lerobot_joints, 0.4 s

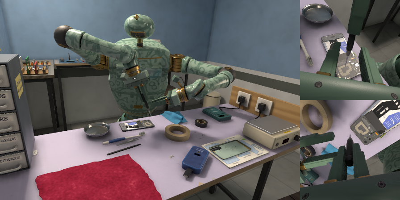R joints 138 23 -108 112 -87 61 -98, 494 17 138, 11 39 -92, -23 -89 -40, 11. L joints 103 50 -90 103 -49 61 -94, 507 63 121, -23 -88 -41, -97 26 -2, 32. Torso joints 141. Base. Camera 1282 -34 419, -94 9 -34, 8 100 5
{"right_j1.pos": 137.9, "right_j2.pos": 23.1, "right_j3.pos": -108.1, "right_j4.pos": 112.0, "right_j5.pos": -87.5, "right_j6.pos": 60.8, "right_j7.pos": -98.4, "right_grip.pos": 10, "left_j1.pos": 102.7, "left_j2.pos": 49.8, "left_j3.pos": -90.3, "left_j4.pos": 103.5, "left_j5.pos": -49.5, "left_j6.pos": 61.4, "left_j7.pos": -93.8, "left_grip.pos": 29, "t1.pos": 141.1, "forward.pos": 0.0, "left.pos": 0.0, "turn_left.pos": 0.0}

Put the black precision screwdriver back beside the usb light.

{"right_j1.pos": 138.4, "right_j2.pos": 23.1, "right_j3.pos": -107.8, "right_j4.pos": 112.2, "right_j5.pos": -87.3, "right_j6.pos": 61.0, "right_j7.pos": -98.3, "right_grip.pos": 0, "left_j1.pos": 103.2, "left_j2.pos": 46.9, "left_j3.pos": -92.7, "left_j4.pos": 105.3, "left_j5.pos": -48.5, "left_j6.pos": 55.1, "left_j7.pos": -90.8, "left_grip.pos": 29, "t1.pos": 138.8, "forward.pos": 0.0, "left.pos": -0.1, "turn_left.pos": 0.0}
